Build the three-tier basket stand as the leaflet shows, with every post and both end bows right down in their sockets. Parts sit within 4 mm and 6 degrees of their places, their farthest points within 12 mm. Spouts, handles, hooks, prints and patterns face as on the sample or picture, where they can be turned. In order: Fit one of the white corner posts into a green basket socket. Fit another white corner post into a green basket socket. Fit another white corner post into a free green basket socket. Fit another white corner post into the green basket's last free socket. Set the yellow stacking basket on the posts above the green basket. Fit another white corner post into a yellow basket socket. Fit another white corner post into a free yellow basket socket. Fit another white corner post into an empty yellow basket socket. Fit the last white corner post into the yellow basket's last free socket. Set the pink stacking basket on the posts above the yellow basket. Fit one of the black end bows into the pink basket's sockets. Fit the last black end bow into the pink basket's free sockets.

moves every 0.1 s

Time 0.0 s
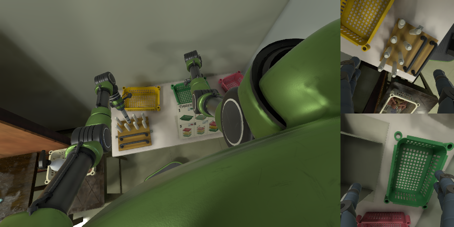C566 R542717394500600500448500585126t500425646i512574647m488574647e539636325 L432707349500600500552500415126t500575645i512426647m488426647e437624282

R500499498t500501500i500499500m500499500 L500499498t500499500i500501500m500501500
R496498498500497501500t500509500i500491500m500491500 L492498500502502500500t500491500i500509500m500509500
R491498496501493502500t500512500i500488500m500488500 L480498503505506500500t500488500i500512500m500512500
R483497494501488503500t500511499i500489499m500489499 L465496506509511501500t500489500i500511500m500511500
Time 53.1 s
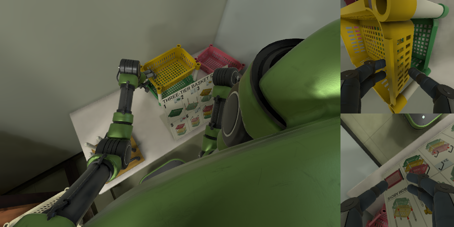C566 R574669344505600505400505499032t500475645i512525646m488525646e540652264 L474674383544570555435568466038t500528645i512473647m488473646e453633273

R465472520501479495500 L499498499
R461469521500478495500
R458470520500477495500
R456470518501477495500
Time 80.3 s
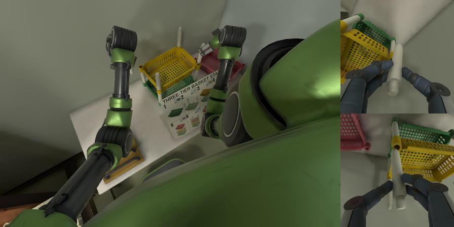C566 R545642406454581536438500422012t500486643i512515646m488516646e547647303 L452640387508594534407495536011t500514643i512485645m488486646e455624283

L524502545496504497500i500525488
L517506533496503498500
L509506518
L504503506499501499500
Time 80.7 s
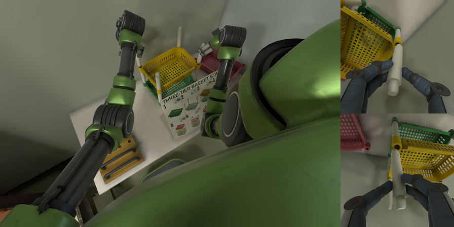C566 R545642406454581536438500422012t500486643i512515646m488516646e547647302 L459642401512595528408500540011t500514643i512485645m488486646e458609294

Rt500524488i500475487m500473486
L499499498
hold
hold
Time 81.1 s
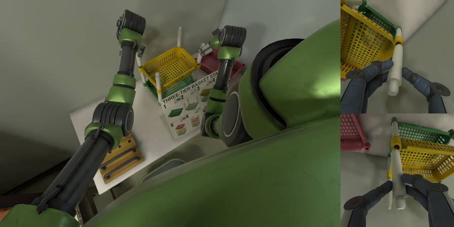C566 R545642406454581536438500422012t500486643i512514645m488516645e547647303 L460642401513595528409500541011t500514643i512485645m488486646e458609295

hold
L499499498
R499498498 L498499497
hold
hold
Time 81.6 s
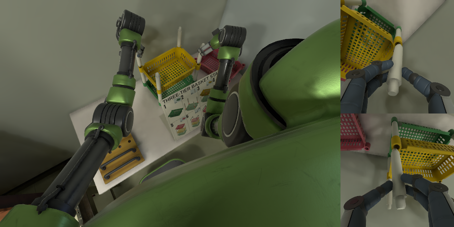C566 R544642406454581536438500422012t500486643i512514645m488516645e547647303 L459642401513595528409500540011t500514643i512485645m488486646e458609294

R499499498
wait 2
R500498498499500500500 L500499499499500499500t500474486m500526487
R500497498497500499500 L499499499498500497500
R500497498496500499500 L499499500497500496500
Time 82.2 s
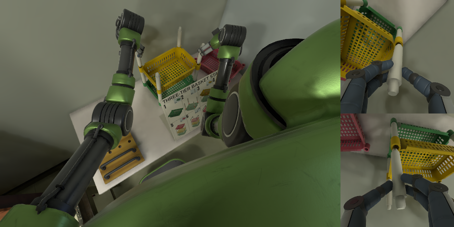C566 R544641405454582535438499422012t500486643i512514645m488516645e547647303 L459642401514595526409503540011t500514643i512485645m488486646e457608295

R499499499496500499500 L498500500497500496500
R499504499 L499505500
R500510498 L499510499
R500514498 L500514499
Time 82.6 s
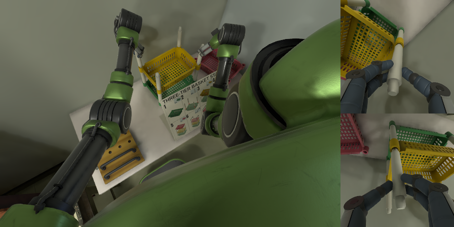C566 R544644405455583532438497422012t500486643i512514645m488516645e547647304 L459644402517595524409506540011t500514643i512485645m488486646e457606296

R499515498 L501515498
R498518500 L501518498
R497521501 L501521500
R497519502 L501519501
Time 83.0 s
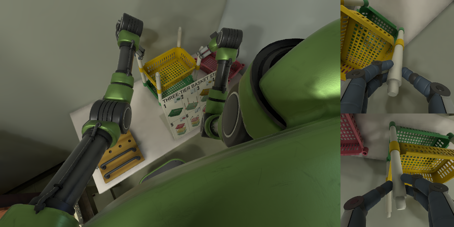C565 R544647407455583534438498422012t500486643i512514645m488516645e547648304 L459647403517595525409506540011t500514643i512485645m488486646e456607298

hold
Rt500528484i500477490m500476490 Lt500472484i500523489m500524488
hold
hold
R500507500 L500508499
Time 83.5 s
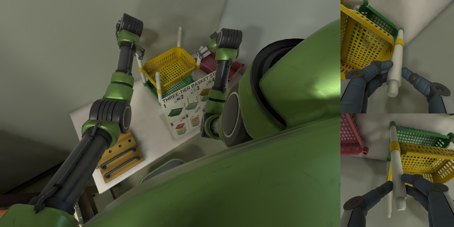C565 R544647407455583534438498422012t500486643i512515645m488516645e547648304 L459647404517595526409506540011t500513643i512485645m488486645e456606298

R501503499t500521489i500482492m500481492 L499503498t500479489i500518493m500519492
R502501499t500507497i500493498m500493498 L499502498t500493497i500507498m500507498
R501501499499500500500t500499500i500501500m500501500 L499501498t500501500i500499500m500499500
R501500499t500498500i500502500m500502500 Lt500502500i500498500m500498500
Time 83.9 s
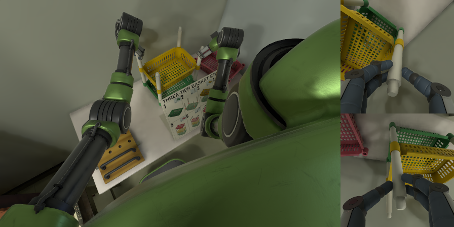C566 R545646406454583532438497422015t500485643i512516646m488518646e547647303 L459647402517595524409506540013t500514643i512483645m488485646e456607297

R500500498t500497500i500503500m500502500 L500500497t500503500i500497500m500498500
Rt500496500i500504500m500503500 Lt500504500i500497500m500497500
R500497498t500493501i500507500m500504500 L500497497t500508501i500494500m500492500
R500486498t500494502i500506501m500505501 L499486497t500507502i500494501m500491500
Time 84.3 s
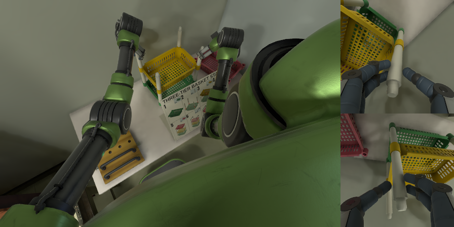C566 R545647405454583532438496422024t500480643i512520646m488521646e547647302 L459647402517596524409506540022t500520643i512479645m488480646e456607296

R500473498t500495502m500503501 L499473498t500505502i500496501m500495500
R500462498 L499461498t500503501
R501457498500501501500t500496501i500503500m500503500 L499456495500499500500
R504462499499505504500 L493456483502496501500
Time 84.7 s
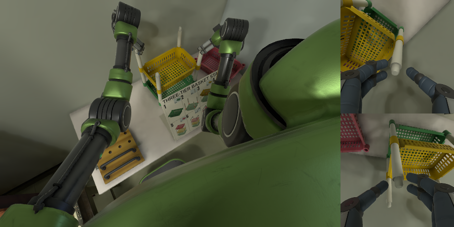C566 R545636405454583532438496422033t500475645i512525647m488525647e548645309 L459636401517595525409506540032t500525645i512476646m488475646e456605297

R509469499498510507500t500497500 L486462468504494502500
R516482500498514510500 L478478453504492502500
R522492500497517511500 L473493444503491502500
R529503502497519511500 L470508440501491501500
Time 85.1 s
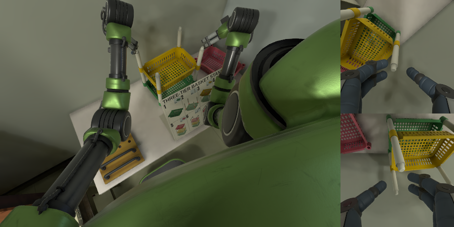C566 R550628406451579537428488432037t500472645i512527646m488527647e551643313 L452626388513594530405502532033t500525645i512476646m488475646e455615290

R533512504497519511500 L470516440499492501500
R538520506497519511500 L470521441498493501500
R542526506497520511500 L471524442497493502500
R545532506497520510500 L471525442497493502500
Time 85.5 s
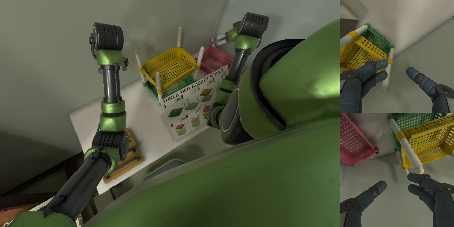C566 R562634408450574546417474451038t500472645i512527646m488527647e555644311 L442633368509595530403501524033t500525645i512476646m488475646e451630277

R547536506497520509500 L471526442496493502500
R548539506497520509500 L472527442496493501500
R548541505497520509500 L472527443496493501500
R547543504497519508500 L473527444496493501500
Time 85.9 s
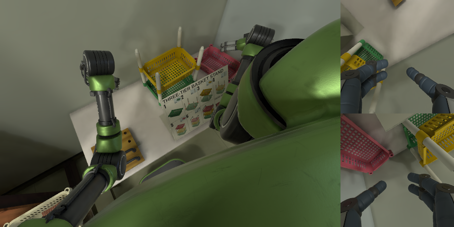C566 R579647411454570555411462473038t500472645i512527646m488527647e558644308 L432642349505596527401501515033t500525645i512476646m488475646e447640262

R546544504497519508500 L473527444495492502500
R546545504497519507500 L474527443495492502500
R545546503496519507500 L474527443495493501500
R544547503496519507500 L475527443495493501500
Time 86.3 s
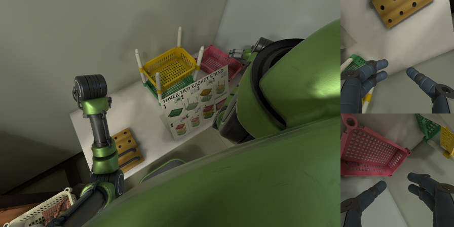C566 R596663413460568562412453495038t500472645i512527646m488527647e561644307 L423651329501597523400499506033t500525645i512476646m488475646e445647246

R542548502496519507500 L475527443495493501500
R540548502496520507500 L476527443494492502500
R536548502496520508500 L477526442494493502500
R530545503495520508500 L478526442494493502500
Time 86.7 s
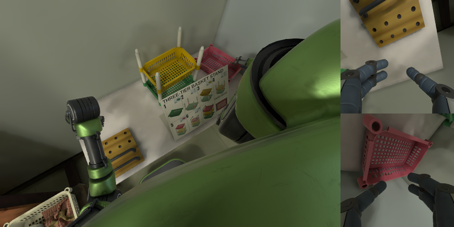C566 R610681415468568566418445517038t500472645i512527646m488527647e566642309 L414661310498599516400498498033t500525645i512476646m488475646e446651228

R523539503495518507500 L479525441494493502500
R515530502496515505500 L480525441494492502500
R509520501497511503500 L481525440495492501500
R504510500 L483525440495492501500
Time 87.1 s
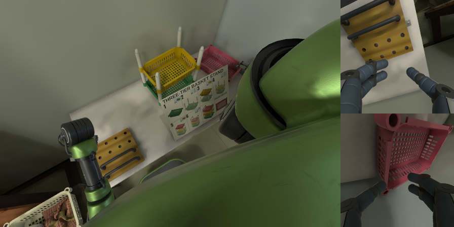C566 R617693416476569568428440535038t500472645i512527646m488527647e569640313 L407670289495599510401496489033t500525645i512476646m488475646e449652211

L484524439494492501500
R500500499500501500500 L486523438494492502500
L488522438494493502500
L491522439494493501500
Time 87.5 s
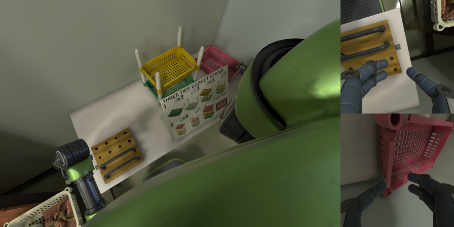C566 R617694416477569568429440537038t500472645i512527646m488527647e569639314 L402678268493600502402494480033t500525645i512476646m488475646e458649196

L492520442494493501500
L494517452495494501500
L496512464496496501500
L498507479
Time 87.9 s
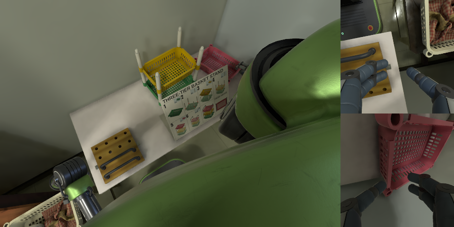C565 R617694417478569569429440537038t500472645i512527646m488527647e569639314 L399684251492600496404492473033t500525645i512476646m488475646e467645187

L499503490499499500500
hold
hold
hold
hold
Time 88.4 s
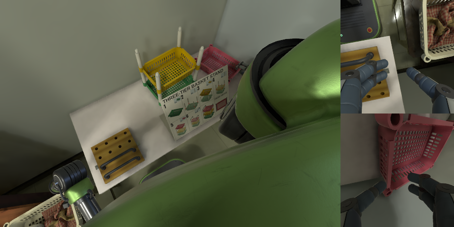C565 R617694417478569568429440537038t500472645i512527646m488527647e569639314 L399685249492600495404491473033t500525645i512476646m488475646e469645186

hold
L499501499
hold
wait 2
R497509501
